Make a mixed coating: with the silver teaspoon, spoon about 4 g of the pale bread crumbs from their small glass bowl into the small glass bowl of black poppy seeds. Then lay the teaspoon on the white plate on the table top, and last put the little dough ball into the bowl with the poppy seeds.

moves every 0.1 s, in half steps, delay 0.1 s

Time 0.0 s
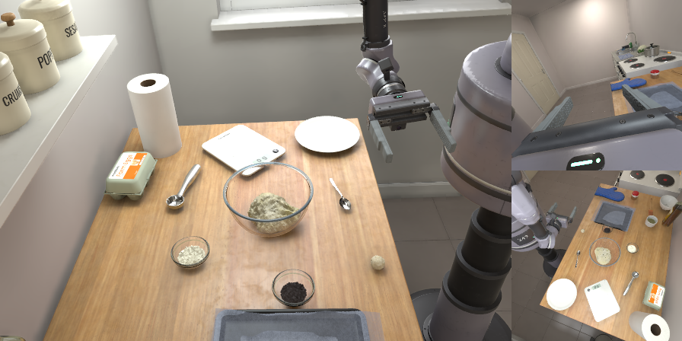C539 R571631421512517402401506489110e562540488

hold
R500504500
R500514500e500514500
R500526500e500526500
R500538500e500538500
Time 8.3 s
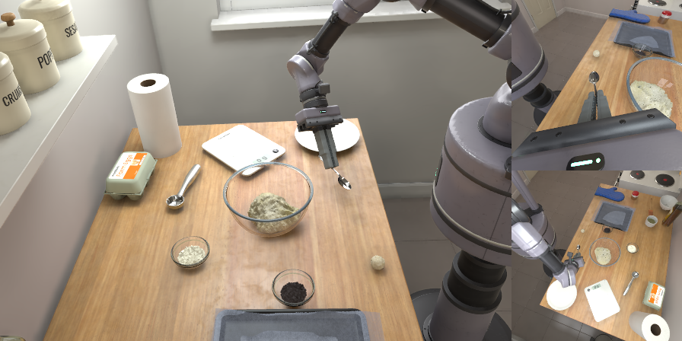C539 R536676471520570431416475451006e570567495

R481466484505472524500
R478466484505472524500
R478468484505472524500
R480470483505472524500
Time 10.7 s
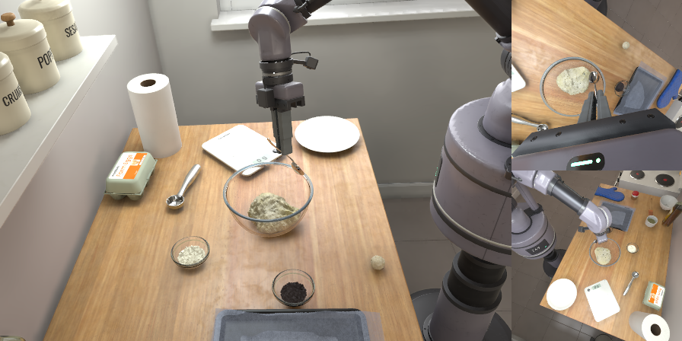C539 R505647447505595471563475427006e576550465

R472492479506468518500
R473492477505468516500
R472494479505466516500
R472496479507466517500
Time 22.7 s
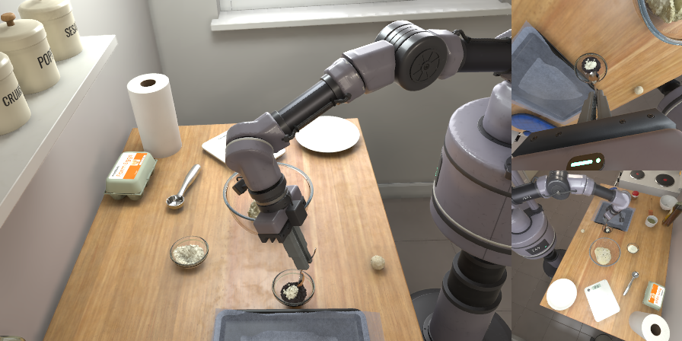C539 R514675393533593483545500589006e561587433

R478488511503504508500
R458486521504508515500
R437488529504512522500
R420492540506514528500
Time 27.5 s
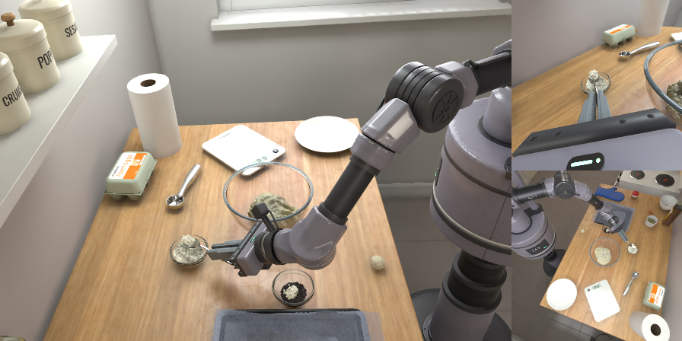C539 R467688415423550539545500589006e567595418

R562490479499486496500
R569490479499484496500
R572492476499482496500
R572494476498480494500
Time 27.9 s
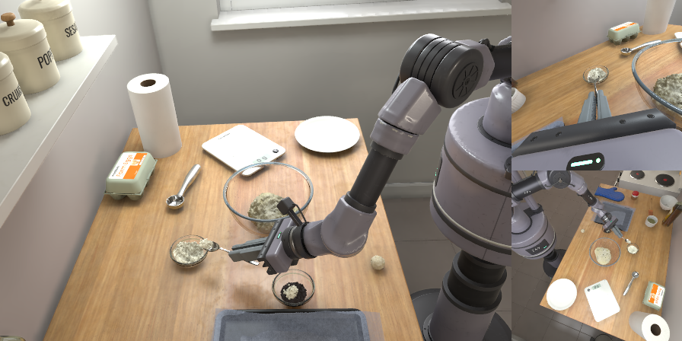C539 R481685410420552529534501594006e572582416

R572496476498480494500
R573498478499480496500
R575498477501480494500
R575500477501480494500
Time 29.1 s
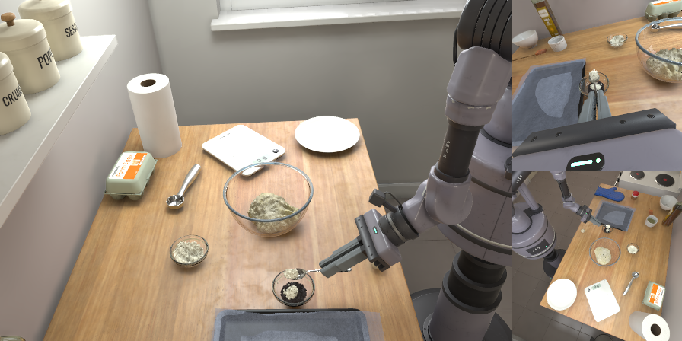C539 R524686397423564494492500600006e587563412

R501490492502512469500
R500488493500512470500
R498490491498512474500
R498492491499510478500
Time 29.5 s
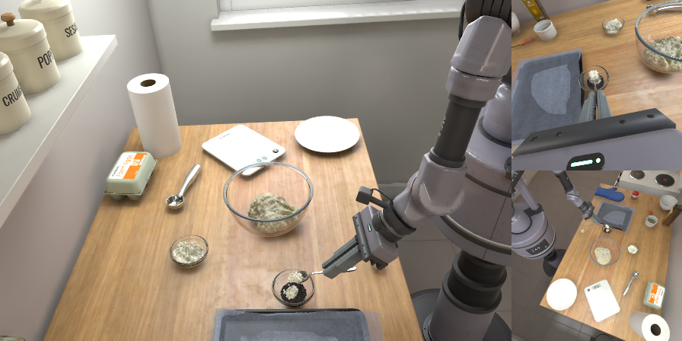C539 R525684395438578501501500600006e589556416

R498492494499508481500
R499492498500508483500
R498494497500508483500
R496496498498508484500
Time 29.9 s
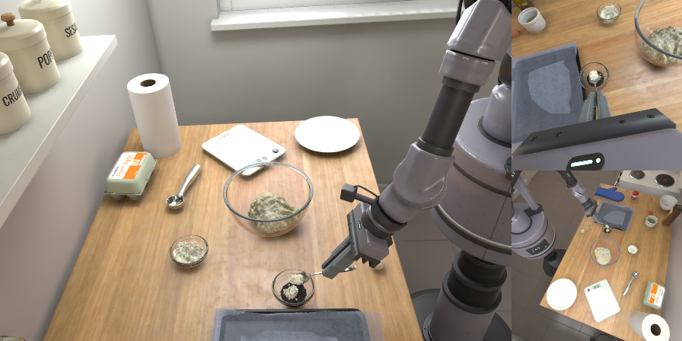C539 R525682394449586504507500600006e589555419

R496494498498508484500
R496494498498506484500
R498494497497506482500
R496494498499508481500
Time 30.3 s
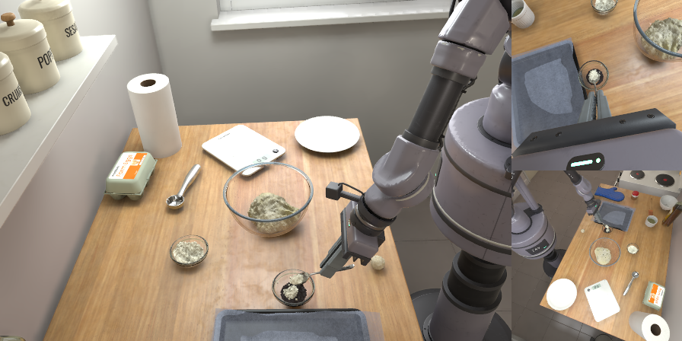C539 R524681393460592505512500599006e587555421

R495494496497510480500
R492494496495512476500
R490492497494512472500
R489492498492512469500
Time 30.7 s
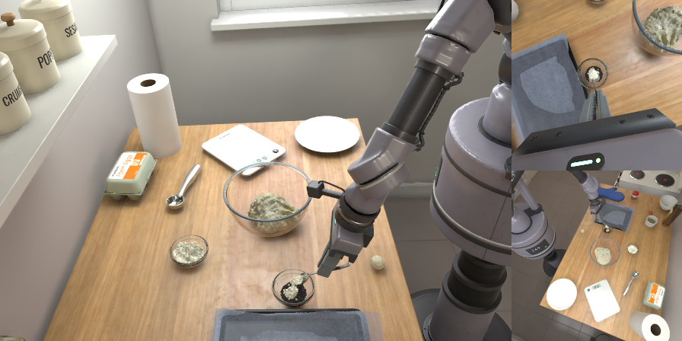C539 R522679393476597505521500598006e583558423

R486490498491514467500
R486492498489514466500
R486492501488514467500
R482492503489516468500
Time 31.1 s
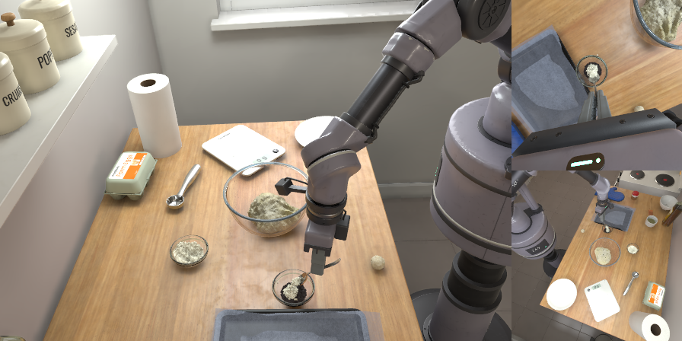C539 R519677392502600500531500595006e574566427

R481492504489516468500
R482496506487514470500
R483496507486514471500
R486498508488512477500
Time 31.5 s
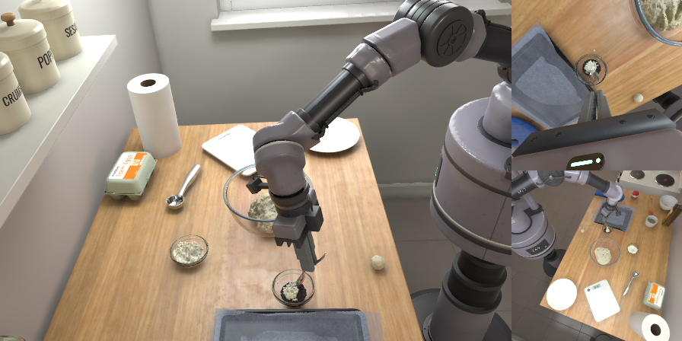C539 R515675393524596490541500591006e564580431

R489500506491508484500
R495500504496504491500
hold
hold
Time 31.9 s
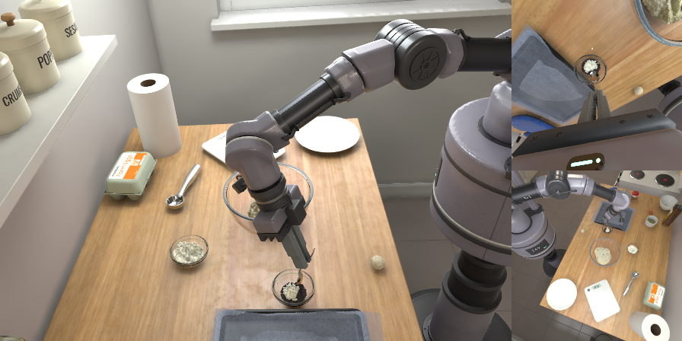C539 R513675394534593483546500589006e561587433

hold
hold
R491494504501502504500
R477488509502504509500
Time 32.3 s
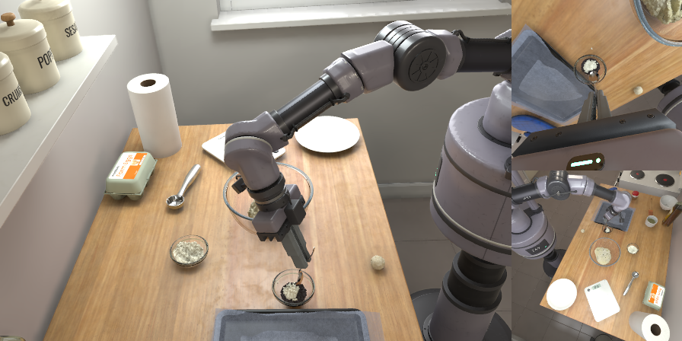C539 R513675394533593483546500589006e561586434

R457486519504508515500
R439488528505510521500
R420492537506514528500
R408494543507516532500
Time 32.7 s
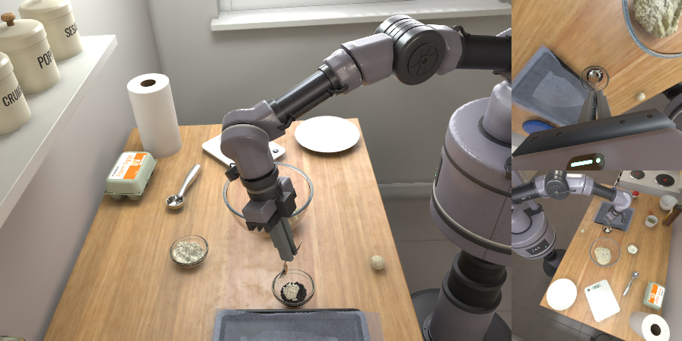C539 R502672399520597484551504586006e561584436

R402496545508516534500
R400498547509518536500
R402502545509518536500
R403506544509516536500
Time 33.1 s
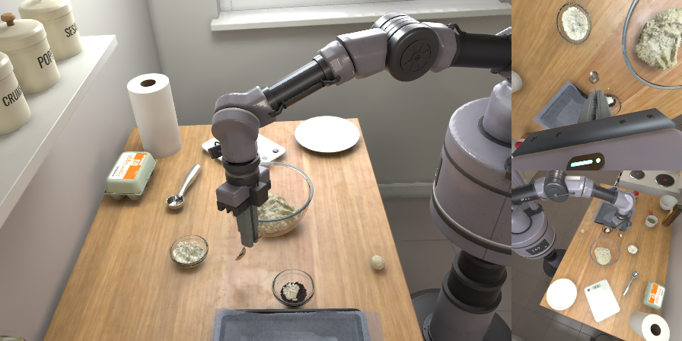C539 R482671408495599488560513579006e559586440

R414516541505516531500
R429528532501514524500
R459542518494514512500
R485550506486514501500
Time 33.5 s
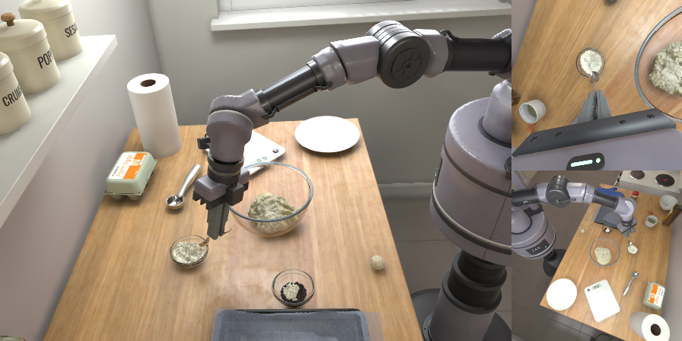C539 R465676416476597491565523573006e557593442

R497546502488510497500
R497536502
R498528501504496502500
R497520500513490508500
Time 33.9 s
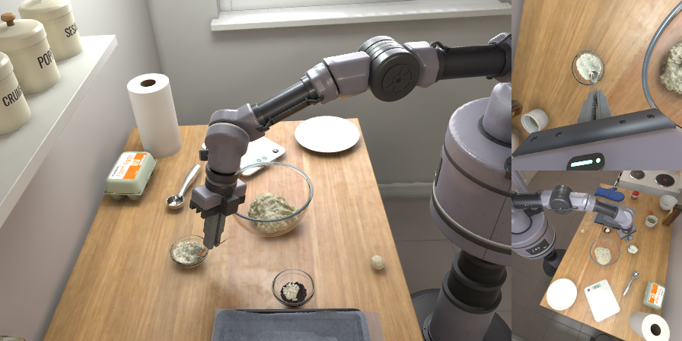C539 R464685417477596487569526567006e555599443

R499514498520488510500
R499512498524486509500
R498512501527486510500
R494512502528486511500
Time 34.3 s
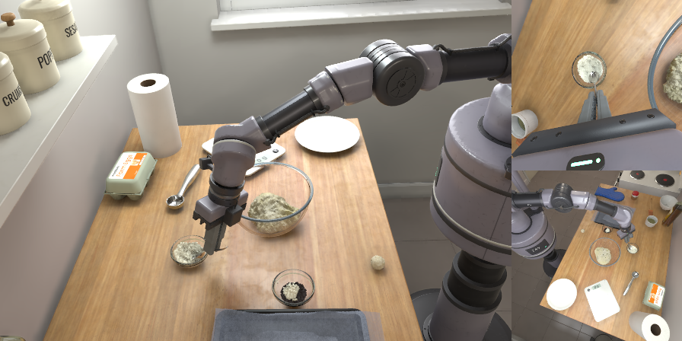C539 R464688417471596499560520577006e557598438

R490510503527488510500
R488510504526490511500
R486510505526492511500
R490506503526492511500
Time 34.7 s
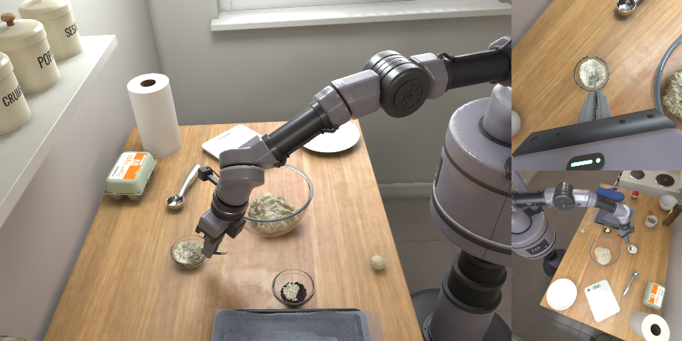C539 R462691417463592514552508585006e558603433

R491504504525496517500
R494504502521498522500
R497502500519500526500
R502500499517500527500
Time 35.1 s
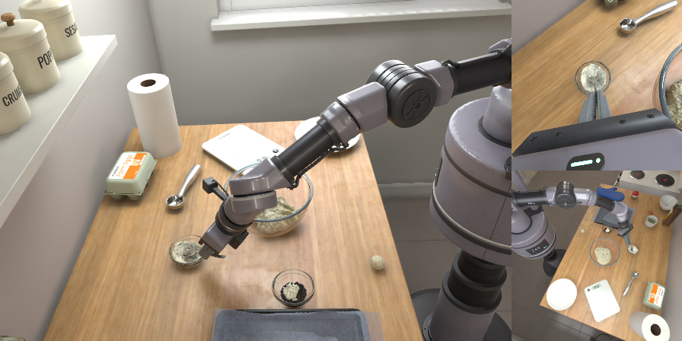C539 R460692418451582528549500587006e560602428

R503500498516500528500
R506500495516500528500
R506498495516500528500
R505494496516500528500
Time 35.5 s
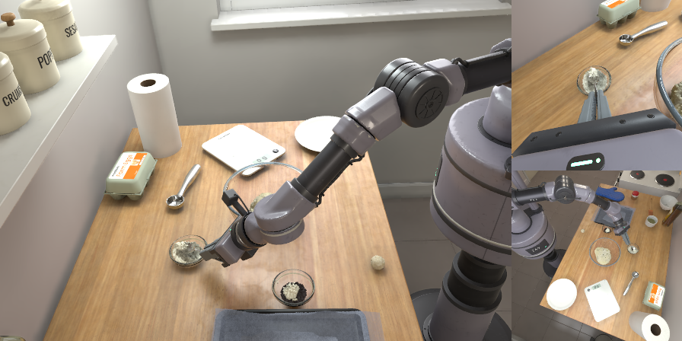C539 R461692417435567536549500587006e563600423

R506492498515500526500
R506490498514500522500
R503492498
R502496499504500505500
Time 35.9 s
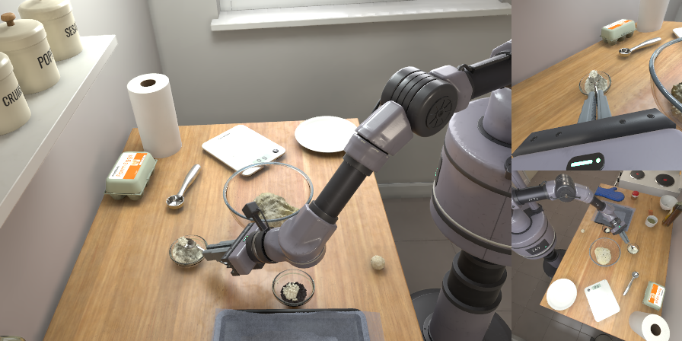C539 R462690417425551542549500587006e565603419

hold
hold
hold
hold
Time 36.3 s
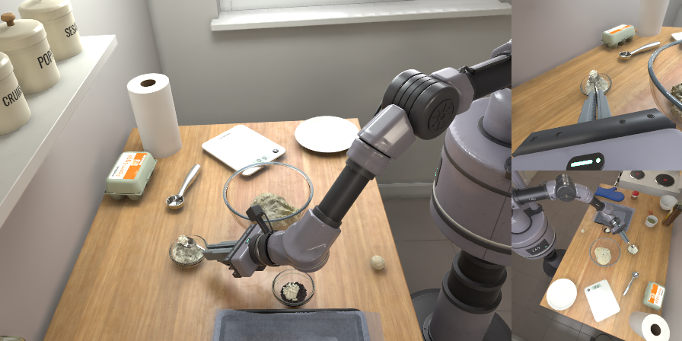C539 R462690417424550542549500587006e565603419

hold
R506496498
R514492495499498498500
R527488490499494498500
